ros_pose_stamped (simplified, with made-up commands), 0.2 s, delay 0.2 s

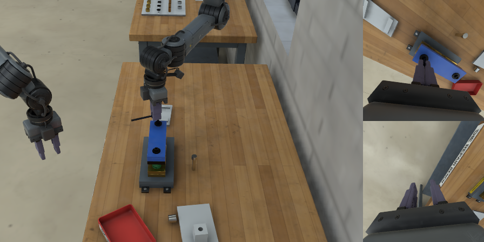R 360 -280 143, 0 0 -100, -45 89 0, 36. L 248 54 164, 0 0 -100, 97 22 0, 5. Base. Camera 1294 -39 963, -78 13 -62, 15 99 2
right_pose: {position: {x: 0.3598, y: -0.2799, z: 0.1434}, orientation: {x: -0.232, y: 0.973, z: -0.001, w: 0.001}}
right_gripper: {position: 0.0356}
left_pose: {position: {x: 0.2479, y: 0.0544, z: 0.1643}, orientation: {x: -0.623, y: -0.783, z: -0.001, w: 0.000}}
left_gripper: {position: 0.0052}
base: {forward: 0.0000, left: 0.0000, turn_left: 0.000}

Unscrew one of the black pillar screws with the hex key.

right_pose: {position: {x: 0.3599, y: -0.2800, z: 0.1434}, orientation: {x: -0.232, y: 0.973, z: -0.001, w: 0.001}}
left_pose: {position: {x: 0.2515, y: 0.0558, z: 0.1642}, orientation: {x: -0.405, y: -0.915, z: -0.001, w: 0.001}}
left_gripper: {position: 0.0000}
base: {forward: -0.0001, left: 0.0000, turn_left: 0.000}
